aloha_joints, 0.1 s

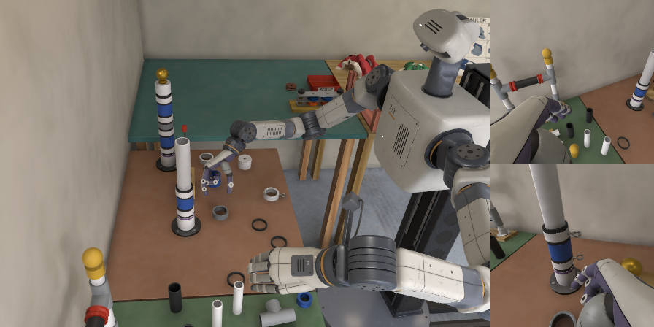R joints 29 30 -26 92 56 -54 36, 626 -133 92, 1 67 -74, 100 -1 1, 40, tips 15 9 124, 15 85 125, 6 44 74, -10 40 66, -21 40 59. L joints 75 69 -47 75 109 -80 6, 576 415 368, -10 -53 -85, -98 20 -1, 96, tips 15 12 123, 21 -106 124, 4 -106 125, -13 -107 122, -28 -104 102. Torso joints 627. Camera 783 916 1015, -18 -78 -61, -98 19 5
[1.316, 1.201, -0.826, 1.311, 1.897, -1.397, 0.100, 1.00, 0.015, 0.012, 0.123, 0.021, -0.106, 0.124, 0.004, -0.106, 0.125, -0.013, -0.107, 0.122, -0.028, -0.104, 0.102, 0.500, 0.531, -0.449, 1.609, 0.971, -0.942, 0.631, 0.42, 0.015, 0.009, 0.124, 0.015, 0.085, 0.125, 0.006, 0.044, 0.074, -0.010, 0.040, 0.066, -0.021, 0.040, 0.059, 0.627]

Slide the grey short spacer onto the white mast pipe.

[1.316, 1.201, -0.826, 1.311, 1.896, -1.397, 0.099, 1.00, 0.015, 0.012, 0.123, 0.021, -0.106, 0.124, 0.004, -0.106, 0.125, -0.013, -0.107, 0.122, -0.028, -0.104, 0.102, 0.448, 0.517, -0.459, 1.571, 0.985, -0.869, 0.569, 0.42, 0.016, 0.009, 0.124, 0.015, 0.085, 0.125, 0.006, 0.044, 0.074, -0.010, 0.040, 0.066, -0.022, 0.040, 0.058, 0.627]
